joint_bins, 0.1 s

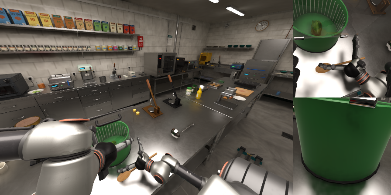R joints -14 30 -12 116 -153 11 -101, 520 -183 94, 92 38 -13, 40 -90 18, 126, tips 0 -103 125, 23 102 129, 0 102 129, -23 102 129. L joints 103 11 -86 126 -123 81 16, 419 -89 333, 60 -43 -67, -34 -90 27, 126, tips 0 76 145, 23 -74 147, 0 -74 147, -23 -74 147. Torso joints 836. Base. Camera 125 -51 696, 73 -51 -45, -57 -82 0

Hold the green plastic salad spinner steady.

128 126 129 128 127 128 127 255 128 128 128 128 128 128 128 128 128 128 128 128 127 128 127 128 127 128 128 255 128 128 128 128 128 128 128 128 128 128 128 128 128 128 128 128
